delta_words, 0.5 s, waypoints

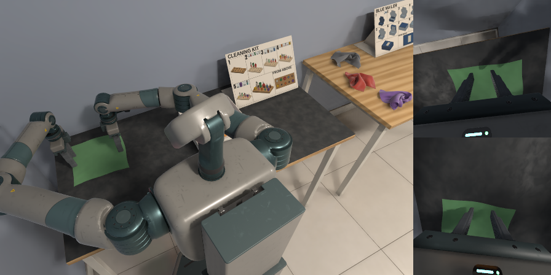R -456 965 823, -4 100 -2, 39 0 -92, 50. L -652 965 740, 4 100 1, -39 1 92, 51. Base. Camera 1810, -3 75 66, 100 4 0

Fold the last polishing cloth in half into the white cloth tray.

R down 32 tipright 1 L right 2 down 32 away 1 tipaway 0 B500500500
